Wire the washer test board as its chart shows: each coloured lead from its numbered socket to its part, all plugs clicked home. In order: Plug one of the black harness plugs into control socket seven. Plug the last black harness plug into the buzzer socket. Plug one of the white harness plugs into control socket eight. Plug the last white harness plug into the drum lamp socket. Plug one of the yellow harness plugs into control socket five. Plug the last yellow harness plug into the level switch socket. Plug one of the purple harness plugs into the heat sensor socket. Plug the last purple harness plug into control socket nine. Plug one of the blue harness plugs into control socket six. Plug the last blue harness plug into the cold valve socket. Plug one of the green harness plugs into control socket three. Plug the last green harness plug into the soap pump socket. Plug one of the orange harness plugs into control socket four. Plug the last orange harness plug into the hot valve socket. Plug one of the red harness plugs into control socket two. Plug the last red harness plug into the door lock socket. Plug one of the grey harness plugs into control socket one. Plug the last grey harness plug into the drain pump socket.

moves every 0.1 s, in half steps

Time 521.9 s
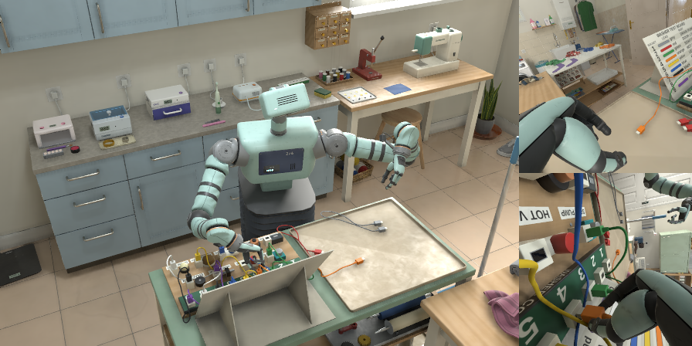C533 R490810571528582450590495543005t513528604i513553605m506538553e432809638 L608769638450586492484500599016t513481605i512441605m505464562e645785713

R510496491
R512496492
R512498492
R509498495
R505496498
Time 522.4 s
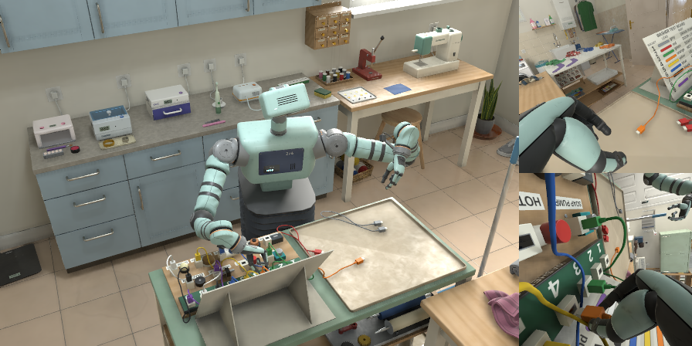C533 R493810568528582451590495543005t513528604i513552605m506538553e435807636 L608769638450586492484500599016t513481605i512441605m505464562e645785713

hold
R496488500508500497500
R489482500518500493500
R485486500524500490500
R484492502525500491500
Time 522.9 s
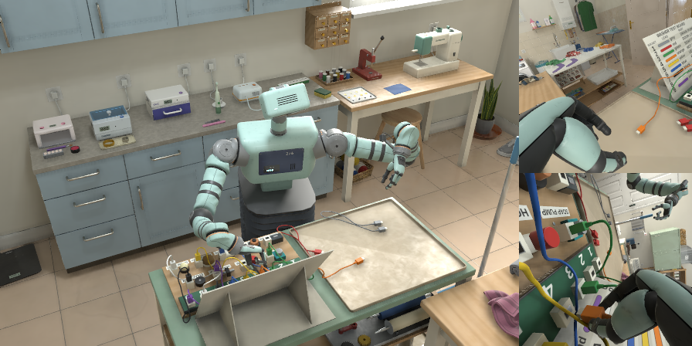C533 R492808568532587463590484541005t513528604i513553605m506538553e435804634 L608769638450586492484500599016t513481605i512441605m505464562e645785713

R483496504527500492500
R486496503525500491500
R490496502
hold
R497496503500500500500
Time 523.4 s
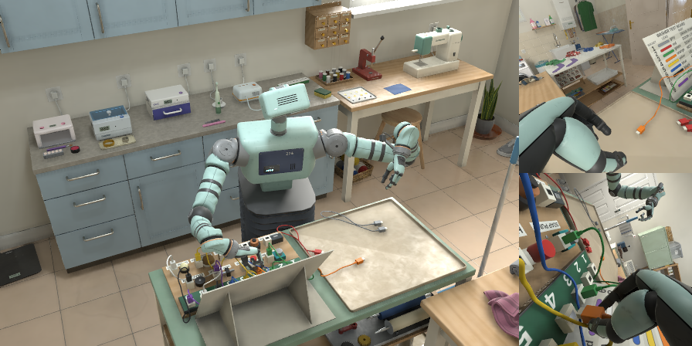C533 R490808569536590475589475538005t513528604i513553605m506538553e435800633 L608769638450586492484500599016t513481605i512441605m505464562e645785713

hold
R499496502
hold
hold
hold
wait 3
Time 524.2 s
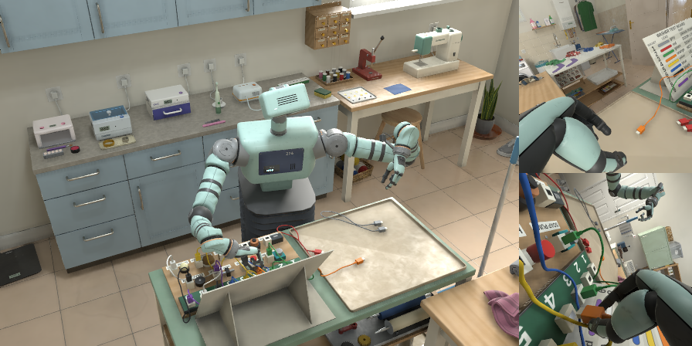C533 R490808569536590475589475538005t513528604i513553605m506538553e435800632 L608769638450586492484500599016t513481605i512441605m505464562e645785713

hold
hold
hold
R499504502503498503500
R499510502505496504500t502515495i503484495
R499508502503498503500t501515495i502485495
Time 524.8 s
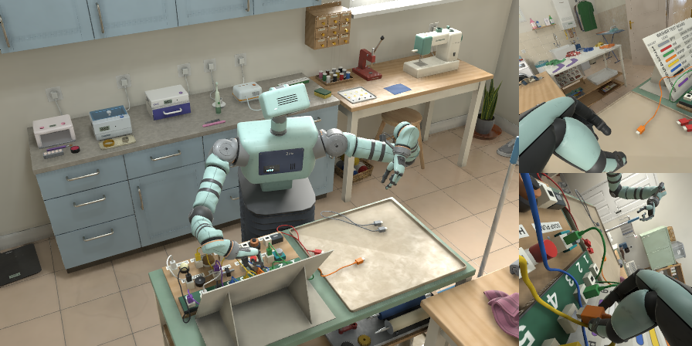C533 R490809569535591478589475539005t513528604i513553605m506538553e435799632 L608769638450586492484500599016t513481605i512441605m505464562e645785713

R497506501t501514495
R496502500i502486495
R494500500
R496498500499498502500t501514496
R498496499498498506500
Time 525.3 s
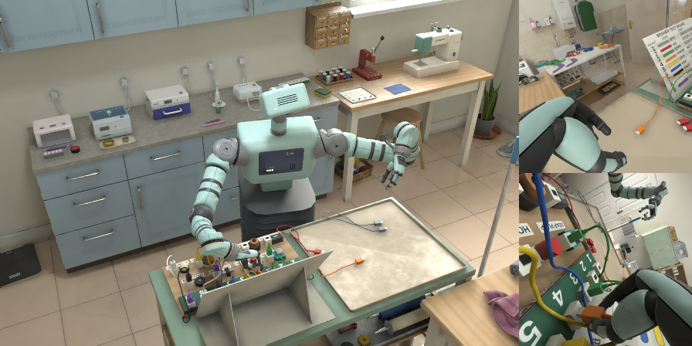C533 R489811568534591478589476539005t513528604i513553605m506538553e436799632 L608769638450586492484500599016t513481605i512441605m505464562e645785713

R504498500494498515500t501513496
R507498503489498521500
R507496503490498518500
R504498502494500508500i502487496
R500500504493500501500
